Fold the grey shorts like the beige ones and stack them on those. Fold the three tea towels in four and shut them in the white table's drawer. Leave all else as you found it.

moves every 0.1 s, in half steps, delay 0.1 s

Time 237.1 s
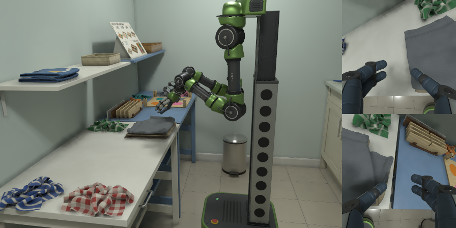C516 R492620745443573538508458591046t500468646i512531646m488531646e603608743 L480620678431571486527543586046t500532646i512469647m488469647e581608630

R496496508474532503500 L494496502526468491500
R496496508474532501500 L494498504526468491500
R496496506472532501500 L494498506528468491500
R496498504472532501500 L494498506528470489500
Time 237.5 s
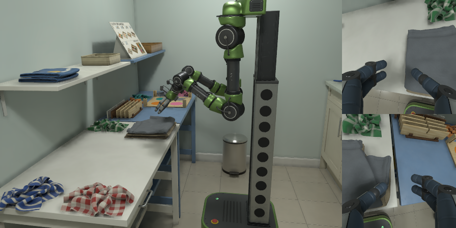C516 R492620747450579537526473593046t500468646i512531646m488531646e601609743 L479620679438577485511528595046t500532646i512469647m488469647e579609632

R496498502472532501500 L496498506528470489500
R496496502472530501500 L496498508528470489500
R496496500470530501500 L498496512530470489500
R496496500470530501500 L496496512530472489500
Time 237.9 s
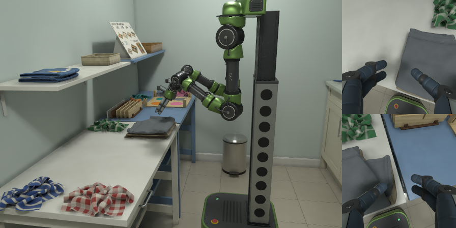C516 R491620747457584531543489590046t500468646i512531646m488531646e600609743 L478620680446583488495512599046t500532646i512469647m488469647e577609633

R494496500470528501500 L496496514530472487500
R494494498470528501500 L496496514530472487500
R494494496468528501500 L496494516530474487500
R494492494468528501500 L498492516530474487500
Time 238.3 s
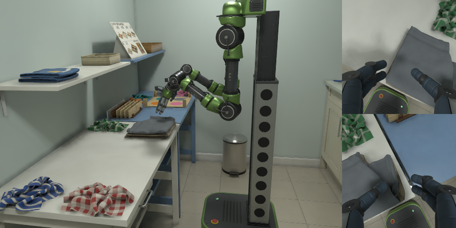C516 R490619747461589523557504582046t500468646i512531646m488531646e598609743 L477619683454589495479495598046t500532646i512469647m488469647e575609634

R494492494468526501500 L499492518532474487500
R494490494468526501500 L499490518530474487500
R496494494472522501500 L498494516526480489500
R496496494478516501500 L498496514522484491500
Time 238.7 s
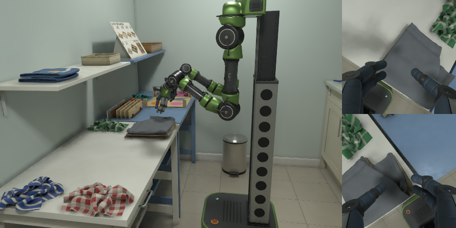C516 R488618746464592511569519570046t500468646i512531646m488531646e597609743 L477618686461592504464481591046t500532646i512469647m488469647e574609634

hold
R500498498494504500500 L500498504
hold
L502498500500500500500
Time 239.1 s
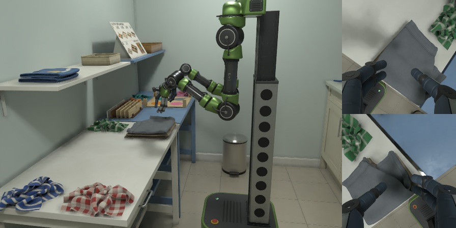C516 R488618745464593507572523566046t500468646i512531646m488531646e597609743 L476618688463593508460477589046t500532646i512469647m488469647e574609634

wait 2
B503500500
B513500500
B526500500
B539501500
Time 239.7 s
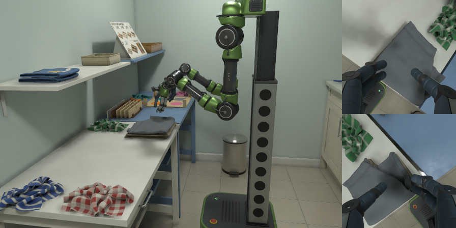C516 R484617746463593507571523566046t500468646i512531646m488531646e592609744 L473617688462592508460476589046t500532646i512469647m488469647e569609636

L488506502500500498500 B547501500
B551500499
B550500499
B544500500
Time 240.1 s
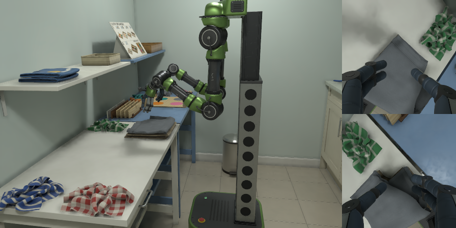C516 R461618750464593507572522566046t500468646i512531646m488531646e571609748 L449618693464593508460477589046t500532646i512469647m488469647e548609640

B534500500
B521500500
hold
hold
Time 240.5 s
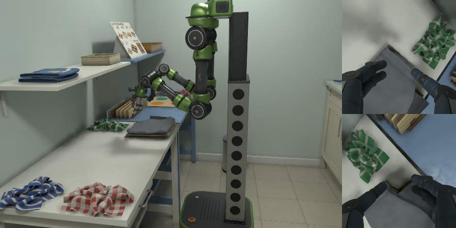C516 R451618752464593507572522566046t500468646i512531646m488531646e562609750 L440618695464593508460477589046t500532646i512469647m488469647e538609641

hold
hold
hold
hold
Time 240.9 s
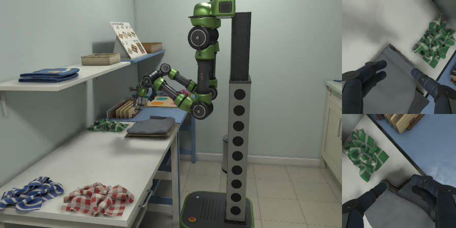C516 R453618752464593507572523566046t500468646i512531646m488531646e562609750 L441618695463593508460477589046t500532646i512469647m488469647e538609642

hold
hold
hold
hold
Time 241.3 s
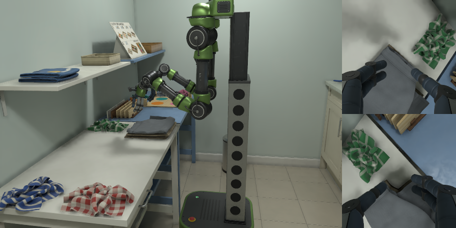C516 R452618752464593507572523566046t500468646i512531646m488531646e562609750 L441618695463593508460477589046t500532646i512469647m488469647e538609642

hold
hold
R488508500500500498500t500506500i500495500m500495500
R472518499498502494500
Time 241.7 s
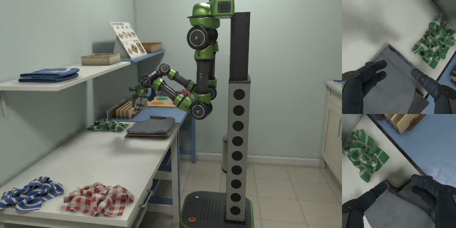C516 R452618752464593507572522566044t500469646i512530646m488530647e561609750 L441618695463593508460477589046t500532646i512469647m488469647e538609642

R450530497498502490500i500495500m500495500
R434540498496502488500t500504499
R424548498496502486500t500510497i500493499m500493499
R420550498496504486500t500500499i500499500m500499500
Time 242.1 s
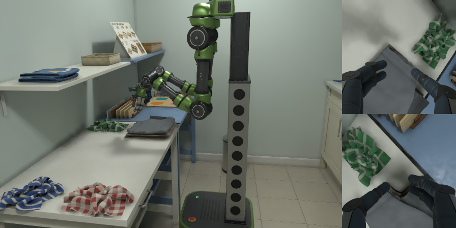C516 R442625752471595506574519565031t500477645i512524646m488525646e550608751 L441618695463593508460477589046t500532646i512469647m488469647e538609642

R420550498496504486500t500498500
R420550496496504486500
R424554494496502484500t500498501
R426558492495500482500
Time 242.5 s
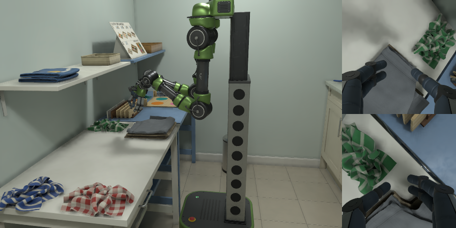C516 R428634751480598504577513563032t500475645i512524646m488524646e536606752 L441618695463593508460477589046t500532646i512469647m488469647e538609642

R428560492495500480500
R430562490495500480500
R438566490497500480500
R446570492497500482500
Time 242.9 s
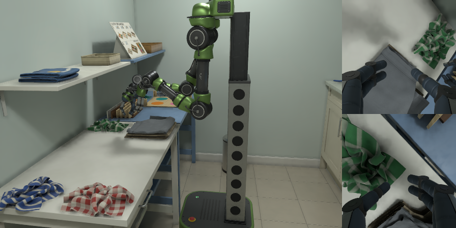C516 R416645750492600501578505562033t500475645i512524646m488524646e520600753 L441618695463593508460477589046t500532646i512469647m488469647e538609642

R462564493498500486500
R476552495498500490500
R488532496
R496514498
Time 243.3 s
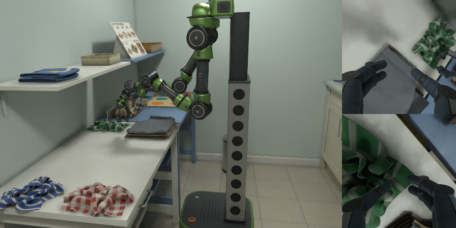C516 R411655749500600500578500562033t500475645i512524646m488524646e511595753 L441618695463593508460477589046t500532646i512469647m488469647e538609642

hold
hold
hold
R506508502
R512518504
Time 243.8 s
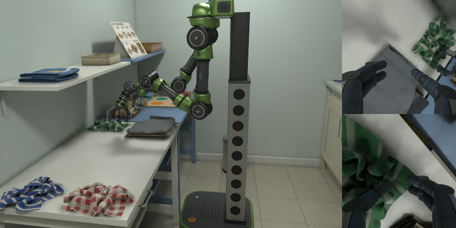C516 R410655749500600500578500562033t500475645i512524646m488524646e511595753 L441618695463593508460477589046t500532646i512469647m488469647e538609642

R514526506
R510526504
R506518502
hold
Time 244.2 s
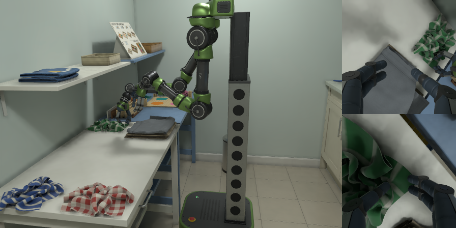C516 R412660749500600500578500562033t500475645i512524646m488524646e512595754 L441618695463593508460477589046t500532646i512469647m488469647e538609642

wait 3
R504502500
hold
R502504500t500499500
R502504500500500498500
hold
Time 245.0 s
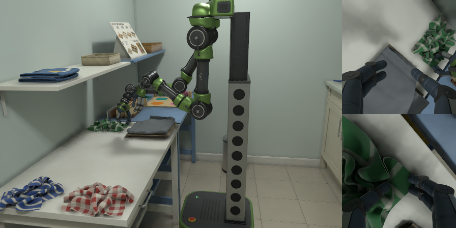C516 R412660750499600500578501562033t500475645i512524646m488524646e512595754 L441618695463593508460477589046t500532646i512469647m488469647e538609642

hold
Rt500507498i500494499m500494499
Rt500515495i500488497m500488497
Rt500521492i500483495m500483495
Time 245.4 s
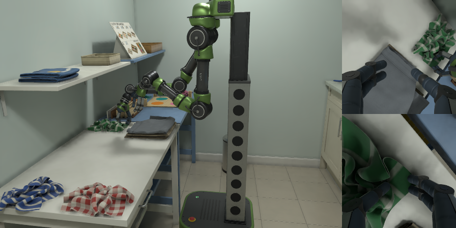C516 R412660750500600500578500562027t500478644i512522646m488522646e512595754 L441618695463593508460477589046t500532646i512469647m488469647e538609642

Rt500519493i500484495m500485495
R502500500t500510497i500491497m500491497
R502500500t500501502i500498501m500498501
R502502500t500497503i500500502m500500502
R502504500t500496504i500501502m500501502
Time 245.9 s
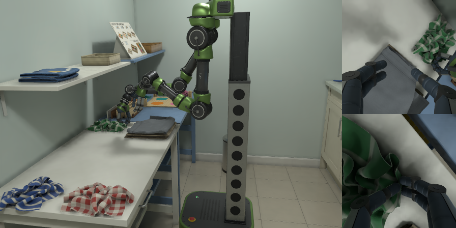C516 R412661750500600500578500562000t500493640i512509643m488510643e512595754 L441618695463593508460477589046t500532646i512469647m488469647e538609642

R502506500t500496503i500502502m500502502
Rt500496503
R502506500
Rt500495502i500503501m500502501
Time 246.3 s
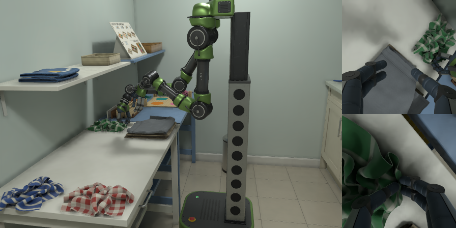C516 R412661750500600500578500562001t500492642i512510645m488510645e511595754 L441618695463593508460477589046t500532646i512469647m488469647e538609642

R504504500t500494503i500504502m500504502
Rt500491503i500507502m500507502
Rt500490503i500508502m500508502
Rt500490502i500507501m500507501
R504506500t500490502i500507501m500506501
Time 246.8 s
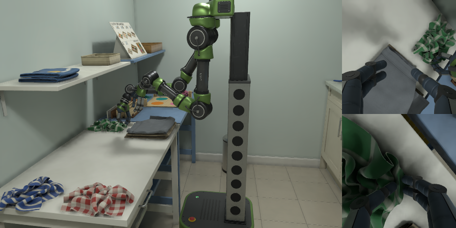C516 R412660750500600500578500562013t500486644i512515646m488515646e512595754 L441618695463593508460477589046t500532646i512469647m488469647e538609642

Rt500491502m500506501
R504504500t500491502i500505501
Rt500495502i500503501m500503501
Rt500506499i500494499m500494499
Rt500517494i500486496m500486496
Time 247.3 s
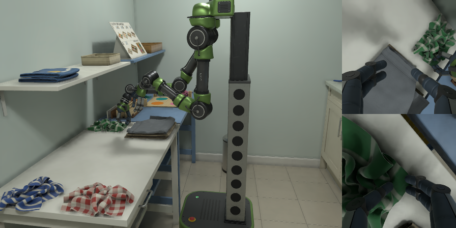C516 R412660750500600500578500562022t500481645i512520646m488519646e512595754 L441618695463593508460477589046t500532646i512469647m488469647e538609642

Rt500524488i500480492m500480492
R502502500t500520490i500483493m500483493
Rt500511495i500489496m500489496
R502500498t500507498i500492498m500492498
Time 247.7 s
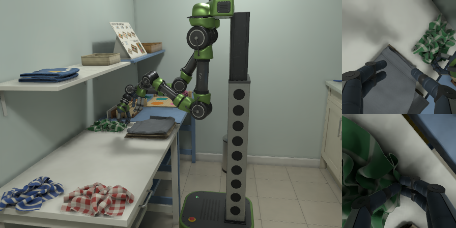C516 R412661750500600500578500562000t500495640i512509643m488509643e512595754 L441618695463593508460477589046t500532646i512469647m488469647e538609642

R502502498t500505499i500494498m500493498
R502504500t500503500i500495499m500495499
R502504500t500501501i500498500m500498500
Rt500499502i500500501m500500501
Rt500497502i500501501m500501501
Rt500500501i500499500m500499500
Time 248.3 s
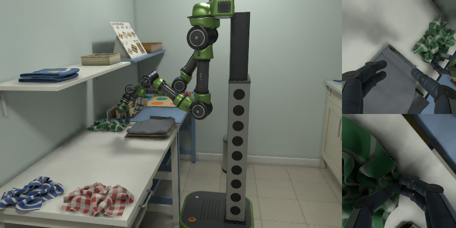C516 R412661750500600500578500562000t500494642i512507644m488507644e512595754 L441618695463593508460477589046t500532646i512469647m488469647e538609642

Rt500508496i500493497m500492497
Rt500516492i500486494m500486494
R502504500t500517490i500484493m500485493
Rt500517490m500485493
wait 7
R504492498500500504500
R504478496500500508500
R504458492502500512500
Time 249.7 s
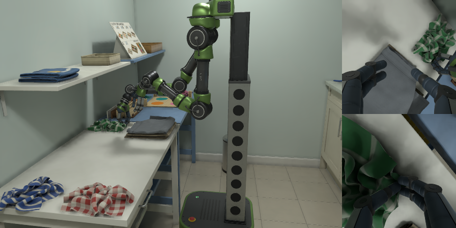C516 R412660749499600500578501562000t500495642i512506644m488507644e513596754 L441618695463593508460477589046t500532646i512469647m488469647e538609642

R502442488505498518500m500485493
R499438480507492524500
R495442470509488530500
R493446464511484532500
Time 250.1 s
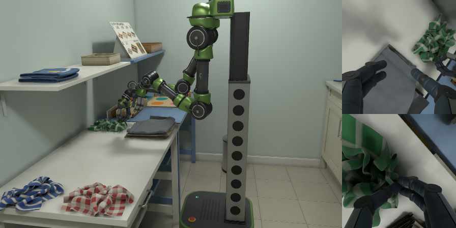C516 R412650746486599503575509565000t500495642i512506644m488506644e519599752 L441618695463593508460477589046t500532646i512469647m488469647e538609642

R493448462511484532500
R493456468509486528500
R495466476507488522500
R498478484
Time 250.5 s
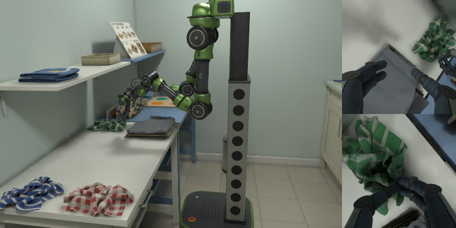C516 R410643741469595507567517572000t500495642i512506644m488506644e525602750 L441618695463593508460477589046t500532646i512469647m488469647e538609642

hold
hold
R502500500500500502500
hold
